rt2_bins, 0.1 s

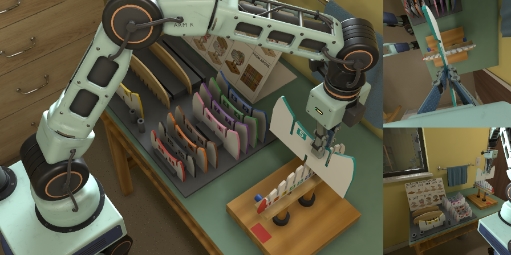R 488 -271 360, 0 0 -100, 100 -1 0, 5. Base. Camera -65 -584 1195, 36 49 -80, 80 -60 -1

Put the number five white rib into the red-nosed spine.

0 128 128 124 128 128 128 255 128 128 128
